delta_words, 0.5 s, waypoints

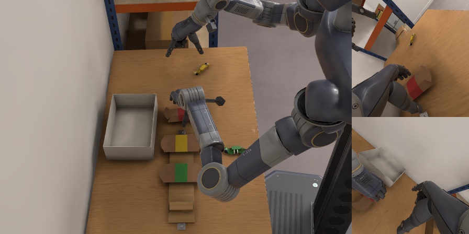R -25 1045 1183, 1 100 0, -100 1 -6, 72, tips 15 -12 123, 16 106 124, 7 43 74, -10 40 66, -22 39 59. L -37 1213 1049, -21 98 1, 6 3 -100, 84, tips 15 3 125, 21 -96 125, 4 -96 125, -12 -97 121, -28 -97 106. Base. Camera 1993, -4 76 65, 100 5 0

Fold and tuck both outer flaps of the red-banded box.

R left 6 down 64 near 69 tipaway 0 open 1t500499500i500500500m500500499r500500500l500500499 L right 6 up 62 near 64 ccw 7 tipright 6 close 1t500499500i500500500m500500500r500500500l500500500 B500500500
